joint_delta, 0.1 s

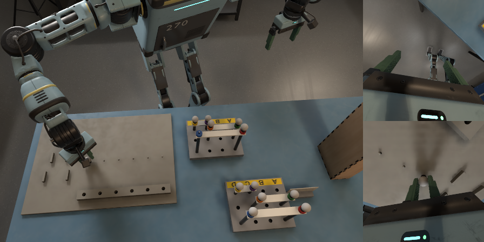R joints 83 87 -80 97 86 -68 -13, 383 -557 34, -2 1 -100, 41 -91 -2, 23. L joints 115 74 -76 140 -81 98 -114, 332 300 229, 0 0 -100, 0 -100 0, 110. Torso joints 412. Base. Camera 881 -406 923, -47 23 -85, 44 90 0

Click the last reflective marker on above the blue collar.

R507508510510504483501477 L500501500501500500500500 B500500500
